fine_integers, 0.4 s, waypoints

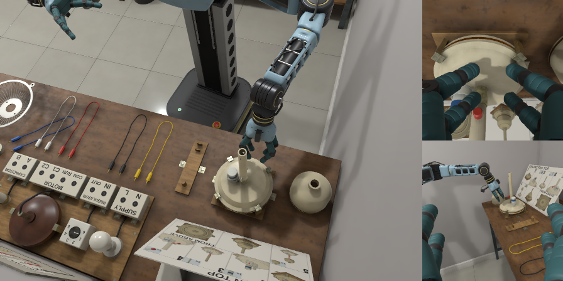R 398 -123 1158, 10 99 -7, 99 -11 -13, 112, tips 19 -66 131, 19 66 131, -19 66 131, -19 -66 131. L 486 513 923, 34 6 -94, -16 99 1, 26, tips 19 21 131, 19 -21 131, -19 -21 131, -19 21 131. Base. Camera 883 671 1852, -36 -29 -89, -47 88 -10
39838,-12314,115815,-13934,-11025,-11496,11170,1859,-6585,13115,1857,6570,13121,-1857,6570,13121,-1857,-6570,13121,48592,51274,92340,-2192,27804,503,2649,1867,2130,13115,1857,-2140,13123,-1857,-2099,13121,-1857,2119,13079,0,0,0

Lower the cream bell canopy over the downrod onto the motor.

39923,-12279,115791,-13933,-11021,-11497,11170,1859,-6583,13117,1857,6567,13123,-1857,6567,13123,-1857,-6567,13123,47489,51380,92944,-2117,27809,421,3830,1867,2880,13115,1857,-2890,13123,-1857,-2886,13107,-1857,2869,13079,3,0,-3
